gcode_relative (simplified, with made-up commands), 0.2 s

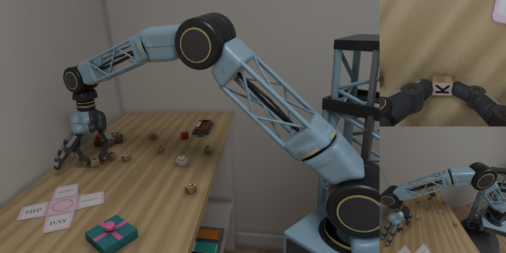R 419 -727 36, 5 -2 -100, 96 -27 5, 23, tips 0 -25 175, 30 118 163, 0 21 177, -30 117 163. Base. Camera 706 290 496, -53 -77 -35, -80 59 -9

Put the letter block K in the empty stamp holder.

G91 G1 X-9.7 Y0.5 Z25.5 A0.0 B0.0 C-1.5 S8.1
M100 (index) 0.0 -4.4 4.0
M100 (ring) 0.0 -5.0 2.8
